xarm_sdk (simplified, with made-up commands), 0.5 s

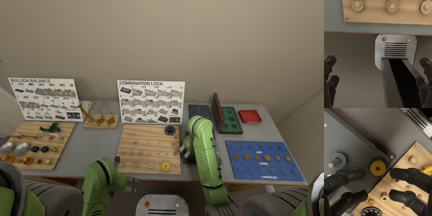R 369 -141 94, 0 0 -100, -64 77 0, 32, tips 18 -24 131, 18 24 130, -18 24 130, -18 -23 130. L 188 187 120, 0 0 -100, 0 -100 0, 126, tips 18 74 147, 18 -74 147, -18 -74 147, -18 74 147. Base. Camera 105 2 807, 61 1 -79, 2 -100 0
right.set_servo_cartesian([369.5, -141.2, 93.8, 180.0, 0.0, -140.5])
right.set_gripper_position(218)
right.move_thumb(18.4, -24.0, 130.7)
right.move_index(18.4, 24.3, 130.2)
right.move_middle(-18.4, 23.9, 130.5)
right.move_ring(-18.4, -23.5, 130.3)
left.set_servo_cartesian([188.0, 187.4, 120.5, -180.0, 0.1, 0.0])
left.set_gripper_position(850)
left.move_thumb(18.4, 74.0, 146.6)
left.move_index(18.4, -74.1, 146.5)
left.move_middle(-18.4, -74.1, 146.5)
left.move_ring(-18.4, 74.1, 146.5)
base.move(0.0, 0.0, 0.0)

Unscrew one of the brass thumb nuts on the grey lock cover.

right.set_servo_cartesian([371.6, -160.8, 98.1, 179.9, 0.0, -208.2])
right.set_gripper_position(217)
right.move_thumb(18.9, -24.1, 130.6)
right.move_index(18.4, 24.2, 130.3)
right.move_middle(-18.4, 24.0, 130.4)
right.move_ring(-18.4, -23.6, 130.2)
left.set_servo_cartesian([188.1, 187.3, 120.5, -180.0, 0.1, 0.0])
base.move(-0.2, -0.1, 0.0)
